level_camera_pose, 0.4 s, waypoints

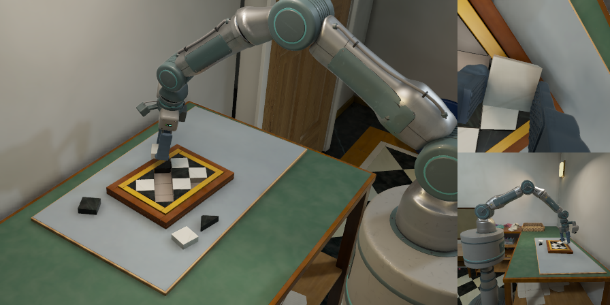R -124 881 1320, -15 97 19, -5 -20 98, 45. Base. Camera 972, 4 56 83, 100 -6 0
R469720580485597519495480598045 B500500500

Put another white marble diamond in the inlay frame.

R472726568484597517487481597038
